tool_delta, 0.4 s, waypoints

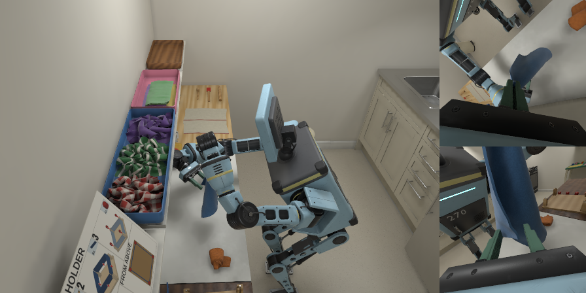R -59 1135 1133, 74 26 -62, -64 0 -77, 46. L -9 941 1060, 13 91 40, -73 36 -58, 3. Base. Camera 1348, 1 62 78, 100 -2 0

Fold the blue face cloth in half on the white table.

R501500500500500500492 L499500500500500500501 B500500500
